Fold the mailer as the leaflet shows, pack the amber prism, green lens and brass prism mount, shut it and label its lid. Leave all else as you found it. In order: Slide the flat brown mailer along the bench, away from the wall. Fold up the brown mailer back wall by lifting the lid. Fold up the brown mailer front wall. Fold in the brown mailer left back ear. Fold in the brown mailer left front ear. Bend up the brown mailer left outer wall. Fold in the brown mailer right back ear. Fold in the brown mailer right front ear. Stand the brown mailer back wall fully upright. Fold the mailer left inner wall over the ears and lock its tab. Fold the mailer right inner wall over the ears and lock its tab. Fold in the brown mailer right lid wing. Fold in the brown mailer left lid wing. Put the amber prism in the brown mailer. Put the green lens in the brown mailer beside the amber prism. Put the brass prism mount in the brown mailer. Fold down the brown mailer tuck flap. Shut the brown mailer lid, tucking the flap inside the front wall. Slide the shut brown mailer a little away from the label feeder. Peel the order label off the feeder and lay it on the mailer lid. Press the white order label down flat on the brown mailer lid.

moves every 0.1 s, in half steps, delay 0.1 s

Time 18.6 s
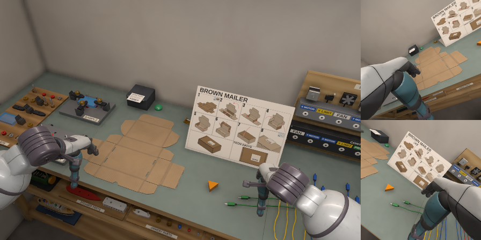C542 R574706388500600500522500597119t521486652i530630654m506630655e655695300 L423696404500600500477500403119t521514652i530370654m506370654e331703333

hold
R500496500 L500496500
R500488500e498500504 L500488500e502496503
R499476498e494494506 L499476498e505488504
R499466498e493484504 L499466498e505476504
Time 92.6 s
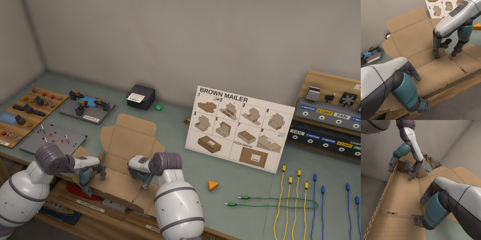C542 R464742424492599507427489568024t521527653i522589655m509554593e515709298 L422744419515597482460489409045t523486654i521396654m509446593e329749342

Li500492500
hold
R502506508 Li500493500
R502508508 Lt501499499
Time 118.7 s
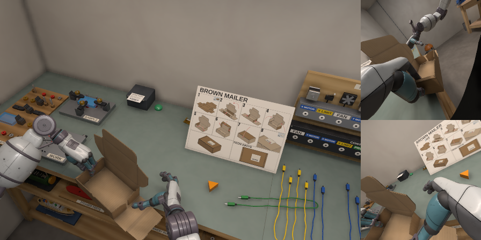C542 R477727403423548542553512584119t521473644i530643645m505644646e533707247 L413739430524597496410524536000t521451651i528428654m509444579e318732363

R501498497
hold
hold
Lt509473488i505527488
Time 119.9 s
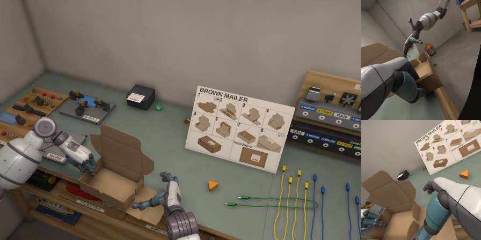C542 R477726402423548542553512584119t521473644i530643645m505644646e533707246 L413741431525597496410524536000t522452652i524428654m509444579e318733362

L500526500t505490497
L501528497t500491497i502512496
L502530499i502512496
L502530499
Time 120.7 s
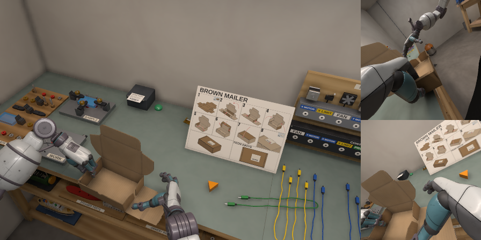C542 R477726402423548542553512584119t521473644i530643645m505644646e533707246 L413742431525597497410525536000t522452652i524427654m509443579e318733362

L500534500
L500538500
L500540500
L502542499
L502542499
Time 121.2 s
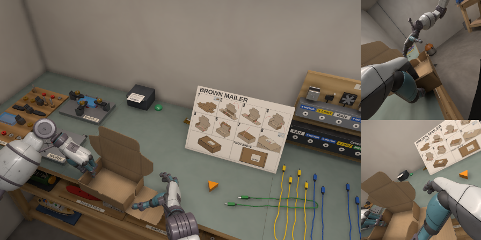C542 R477726402423548542553512584119t521473644i530643645m505644646e533707246 L413743431526597497410525536000t521452652i524427654m509443578e317733362

hold
L500544500
hold
hold
L502546499
hold
L500546500496500505500
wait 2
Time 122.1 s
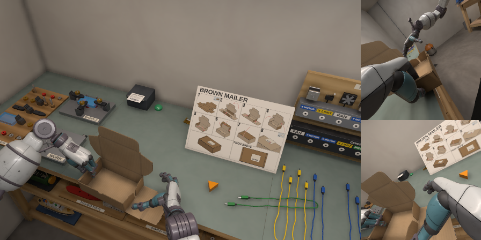C542 R477726402423548542553512584119t521473644i530643645m505644646e533707246 L413743431526597497410525536000t521452652i524427654m509443578e318733362

L502538499t501488496i502514496
L502530499t503478491i504524491m500502502
L502522499t504473488i506528487
L500516500t504472488i506529487m500501501
L500508500
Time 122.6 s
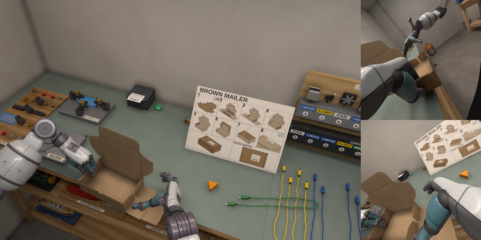C542 R477726402423548542553512584119t521473644i530643645m505644646e533707246 L413742431525597497410524536000t521451652i524428654m509444579e317733362

L500502500
L501502502498498501500
L502502503498494501500
L502502503500492500500
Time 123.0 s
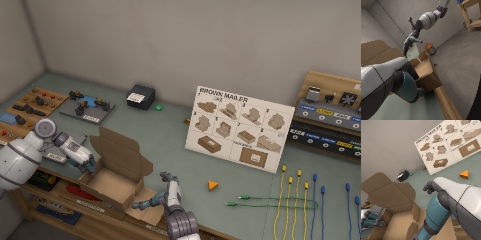C542 R477726403423548542553512584119t521473644i530643645m505644646e533707246 L413742431524597496409524534000t521451652i524428654m509444579e317733362

L502502503500490500500
L500502504500490500500
L500502504500492500500
hold
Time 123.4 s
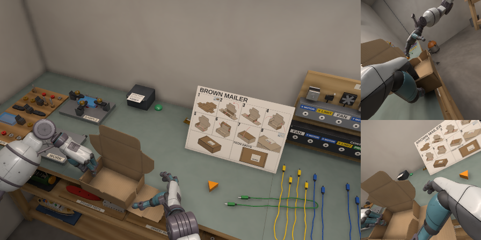C542 R477726403423548542553512584119t521473644i530643645m505644646e533707246 L414742432524597498407523528000t521451652i524428654m509444579e317734361

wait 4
L500504500
hold
hold
Lt503485495i503515495
Lt501500500i500501500
Lt500501500i500499500
hold
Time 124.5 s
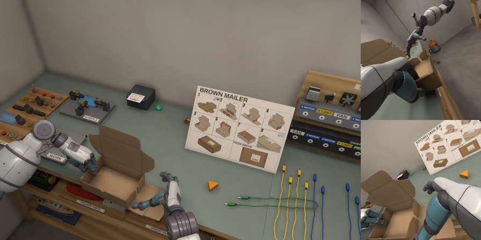C542 R477726402423548542553512584119t521473644i530643645m505644646e533707246 L414742432524597499407524528000t521452652i524427654m509444579e317734361

Lt500501500
Li500500499
Lt500505500i499496500m500500501
Lt500513500i498489500m500499505
Lt501517500i498485500m500501510
Lt501514501m500501508
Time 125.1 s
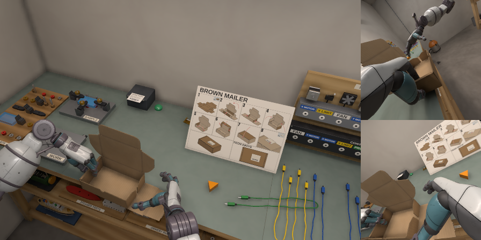C542 R477726402423548542553512584119t521473644i530643645m505644646e533707246 L414742432524597499407524528010t520462652i523419654m509444581e317734360

Li499494500m500501513
Li500500501m499500512
Lm499500511
Lm499498508
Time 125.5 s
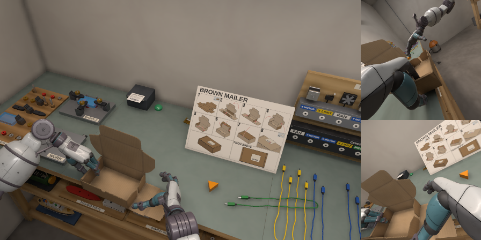C542 R477726402423548542553512584119t521473644i530643645m505644646e533707246 L413741432525597499407524528024t521472653i522410655m508446593e317734361

L503510498
L503506498m500498506
L503502498m500499504
L504496500
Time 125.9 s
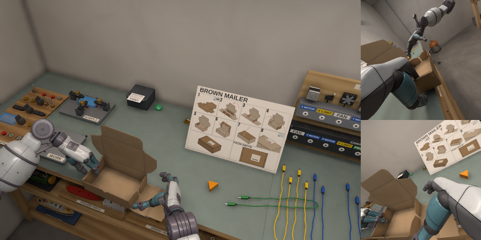C542 R477726402423548542553512584119t521473644i530643645m505644646e533707246 L413741432525597499407524528024t521473653i522411655m508446598e317734361

L503484498498500504500m500499502
L503468498493498504500
L502444496488496507500m500502497
L501422495482496513500m500502496
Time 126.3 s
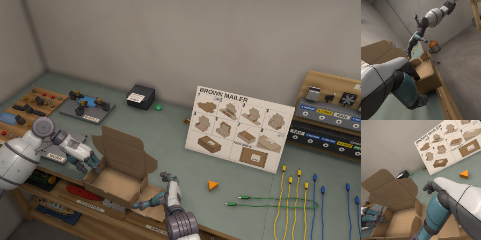C542 R477726403423548542553512584119t521473644i530643645m505644646e533707246 L414736432523597496406523526024t521473653i522411655m508445600e318732364

L502428496484498512500m500502496
L501464497490498506500m500501497
L522494499501498509500m500500498
L562498504511498519500m500500498
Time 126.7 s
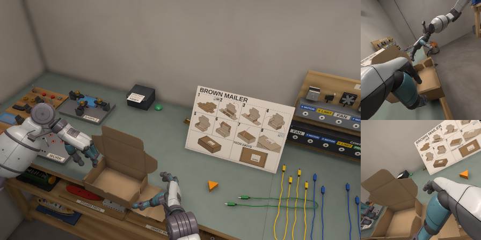C542 R477727402423548542553512584119t521473644i530643645m505644646e533707246 L414725431516598487404519522023t521473653i522412655m508447596e321726370

L584502505515498526500m500499498
L576522505514498524500
L548550503512498516500
L519574501e511522482
